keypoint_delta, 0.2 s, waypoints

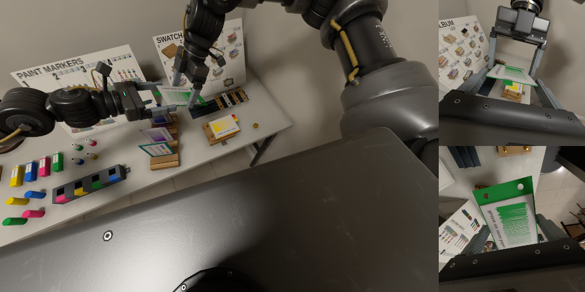R -121 364 365, -42 87 -27, 53 0 -85, 99. L -169 345 334, 79 34 50, 53 0 -85, 99. Base. Head -18 65. Camera 1429, 0 90 43, 100 0 0

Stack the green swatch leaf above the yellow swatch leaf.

R499499500506501496500501507 L500500500505501491494501509 B500500500
